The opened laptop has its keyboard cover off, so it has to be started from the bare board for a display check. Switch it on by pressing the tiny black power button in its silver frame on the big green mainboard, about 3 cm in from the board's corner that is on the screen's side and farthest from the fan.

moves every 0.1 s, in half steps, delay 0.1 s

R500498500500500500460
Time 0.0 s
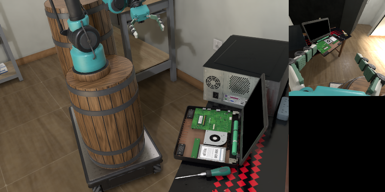C535 R497626554531542415405505468116

R510506490504500499460
R526520473511498496460
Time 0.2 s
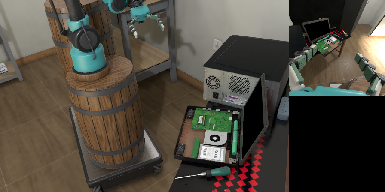C535 R497626554531542415405505468116

R544534456519496496500
R559546443524496493500
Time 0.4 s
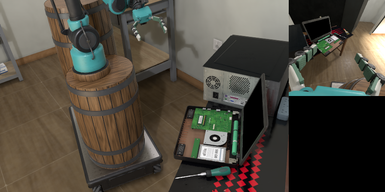C535 R501629550532546417406508468113

R567552437528496492460
R569554437528494492460
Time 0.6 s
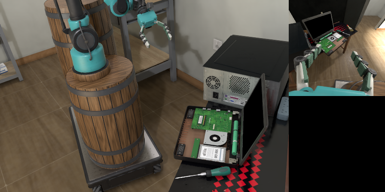C535 R508635543534553422406513468089

R567554439528494492460
R568554439529496490460
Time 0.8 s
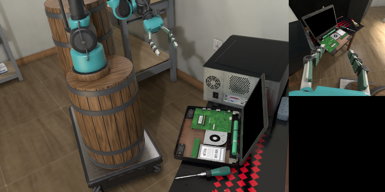C535 R515641536537560429407519468072

R570556442531496490460
R570560443530494492460
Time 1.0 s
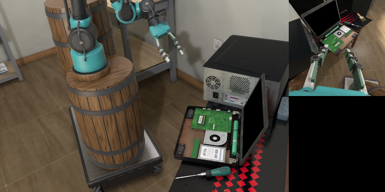C535 R523647530539566436408525469048

R570562443528494492460
R567562445528496492500
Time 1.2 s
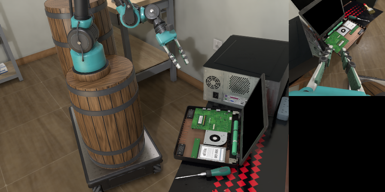C535 R530654524542572445410531471020

R569564447528496492500
R568566449528496492500
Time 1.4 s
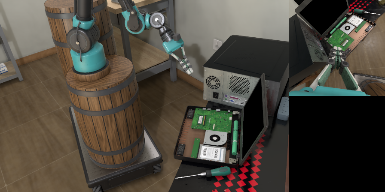C535 R538662518545576453411537473000

R565570453528496492500
R565572457528496494500
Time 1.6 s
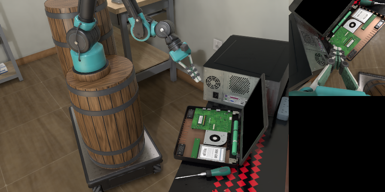C535 R545669512548579462413542476000

R565574463528496494500
R564576467528496492500
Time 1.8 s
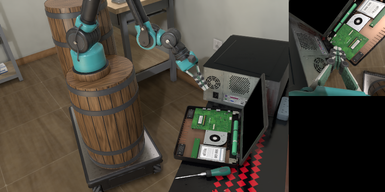C535 R553678508551581471414547479000

R553568475522496494500
R538552484511498498500
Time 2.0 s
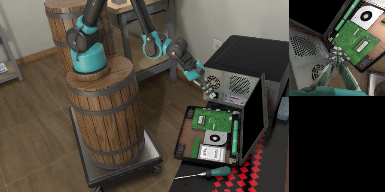C535 R560686504554582480416551483000

R520530492
R507510497
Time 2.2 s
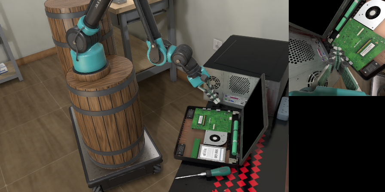C535 R563692503554582483416552484000

R500500500
hold
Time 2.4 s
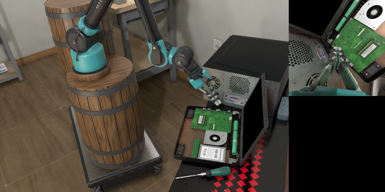C535 R564693502554582483416552484000

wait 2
R498494502
R498492502
